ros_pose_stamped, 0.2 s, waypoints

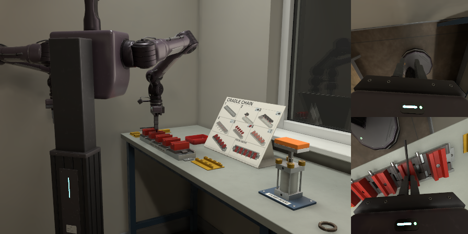R 472 -126 101, 0 0 -100, 88 48 0, 4. L 285 370 141, -1 0 -100, 57 -82 0, 26. Base. Camera -1213 -740 471, 94 28 -17, 29 -96 0
right_pose: {position: {x: 0.4721, y: -0.1256, z: 0.1008}, orientation: {x: -0.509, y: -0.861, z: 0.000, w: 0.002}}
right_gripper: {position: 0.0043}
left_pose: {position: {x: 0.2845, y: 0.3696, z: 0.1406}, orientation: {x: -0.954, y: -0.299, z: 0.002, w: 0.002}}
left_gripper: {position: 0.0256}
base: {forward: 0.0000, left: 0.0000, turn_left: 0.000}

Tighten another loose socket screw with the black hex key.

right_pose: {position: {x: 0.4724, y: -0.1263, z: 0.0965}, orientation: {x: -0.510, y: -0.860, z: 0.000, w: 0.002}}
right_gripper: {position: 0.0004}
left_pose: {position: {x: 0.2842, y: 0.3688, z: 0.1411}, orientation: {x: -0.955, y: -0.297, z: 0.003, w: -0.005}}
base: {forward: 0.0000, left: 0.0003, turn_left: 0.000}
